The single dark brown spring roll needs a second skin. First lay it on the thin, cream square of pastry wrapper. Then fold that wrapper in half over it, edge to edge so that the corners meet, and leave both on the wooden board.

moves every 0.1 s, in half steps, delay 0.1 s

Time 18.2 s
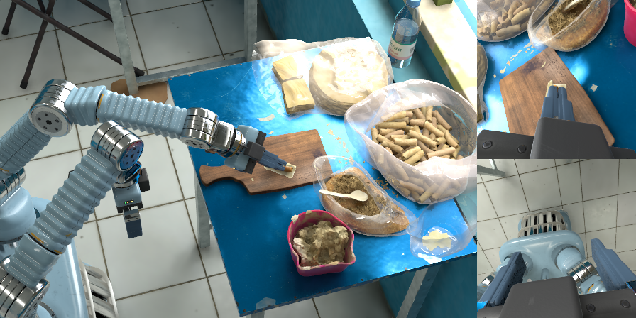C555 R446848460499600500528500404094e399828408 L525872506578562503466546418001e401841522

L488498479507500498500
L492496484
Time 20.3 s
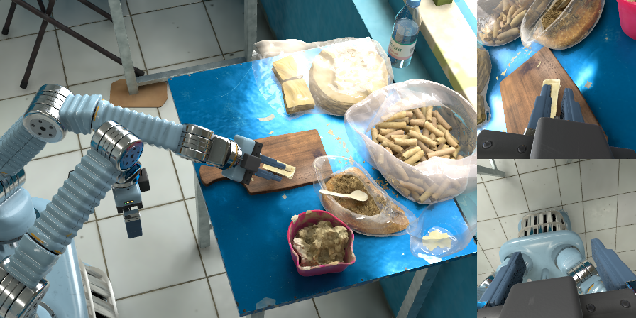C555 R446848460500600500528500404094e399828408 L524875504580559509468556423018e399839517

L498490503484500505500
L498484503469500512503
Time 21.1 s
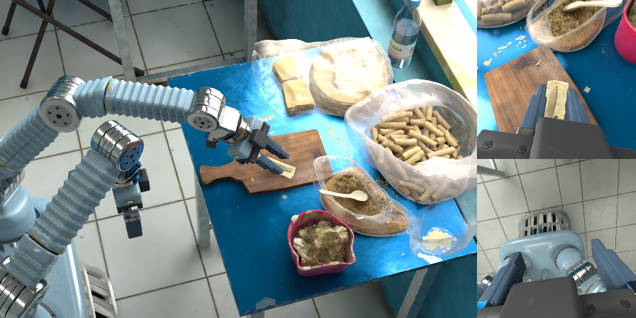C555 R446848460500600500528500404094e399828408 L526871507571569485463519409029e406845528

L501514508476502509500
L498514503
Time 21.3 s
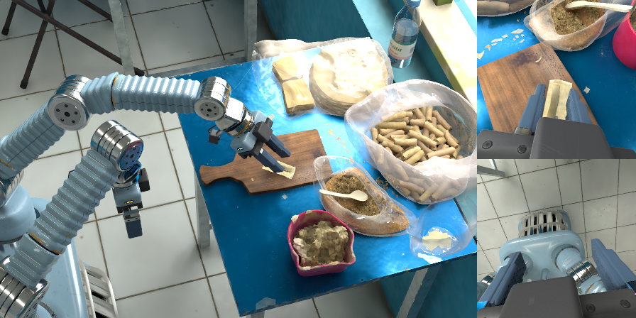C555 R446848460500600500528500404094e399828408 L526873509566571474462502408032e410849533

L497508500
L499508502500500500495
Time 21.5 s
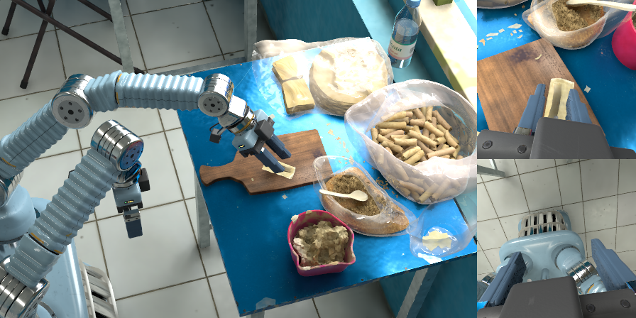C555 R446848460500600500528500404094e399828408 L526875509565571473461500408032e410849533

L499506502
L499504502
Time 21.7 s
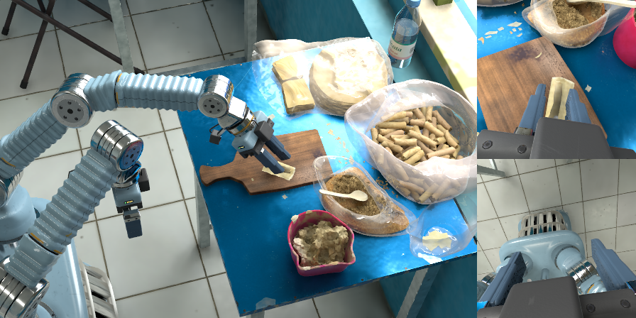C555 R446848460500600500528500404094e399828408 L526876509565571473461500408027e410849534

hold
hold
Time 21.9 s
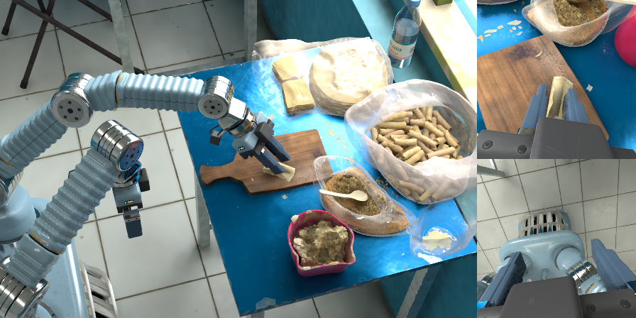C555 R446848460500600500528500404094e399828408 L526877509565571473461500408027e410849534

L498498499500500500496
hold
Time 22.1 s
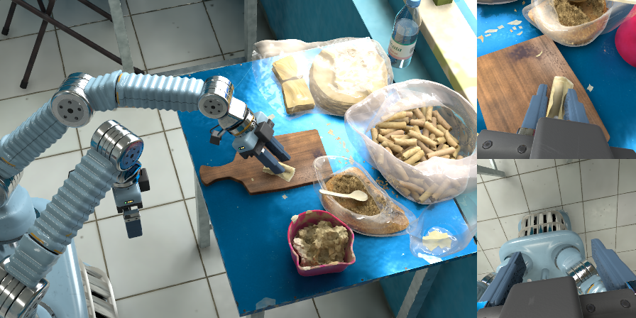C555 R446848460500600500528500404094e399828408 L526877509565571473461500408027e410849534

L497498500500500500496
hold
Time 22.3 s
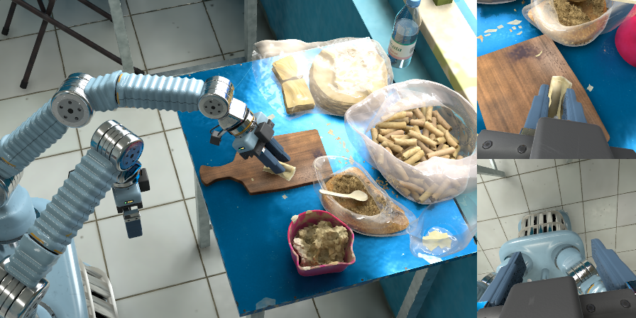C555 R446848460500600500528500404094e399828408 L526877509565571472461500408019e410849534

L499496502
hold
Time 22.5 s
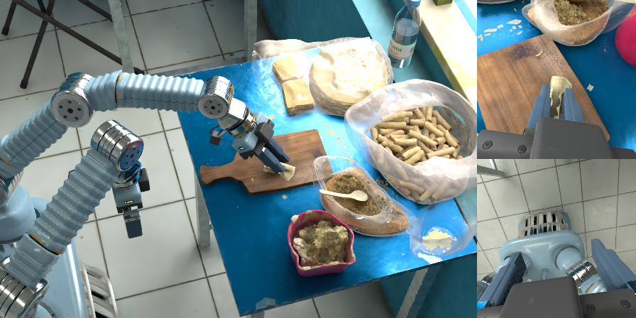C555 R446848460500600500528500404094e399828408 L526877509565571473461500408019e410849534

hold
hold
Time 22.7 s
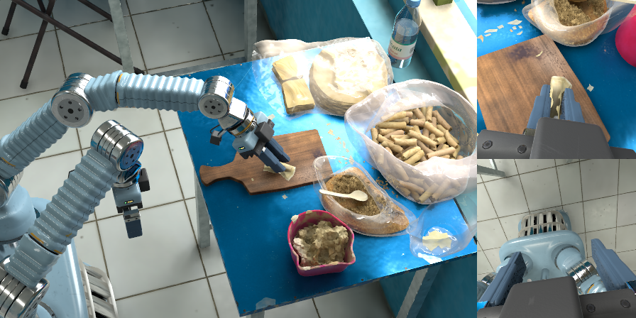C555 R446848460500600500528500404094e399828408 L527877509565571473461500408019e410849534

L497496498500500500513
L495496496500500500529
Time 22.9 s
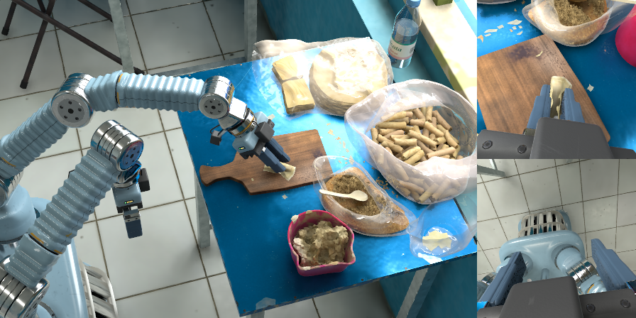C555 R446848460500600500528500404094e399828408 L527877509565571473461500408019e410849534

L496494495
L496494495
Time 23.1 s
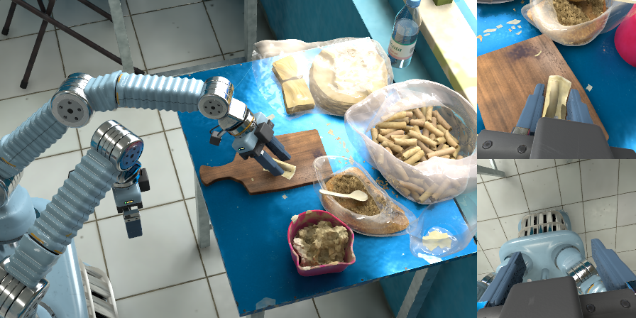C555 R446848460500600500528500404094e399828408 L526877509565571473461500408042e410849534

L496494495
hold
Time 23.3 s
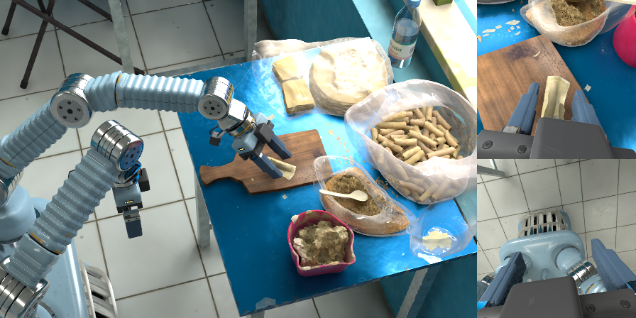C555 R446848460500600500528500404094e399828408 L526876508565571473461500408048e409848533

hold
hold
L499500504
